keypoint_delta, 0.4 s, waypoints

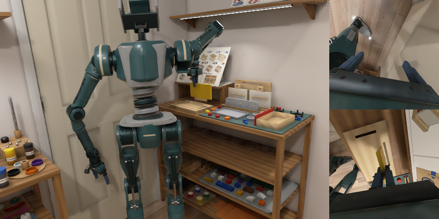R 203 365 1868, 2 100 -3, 79 0 61, 9. L -455 873 1490, 13 98 15, -75 0 66, 110. Base. Camera 1387, -2 28 96, 100 6 0

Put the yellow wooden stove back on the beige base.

R482520539504501506491501496 L500500500 B500500500
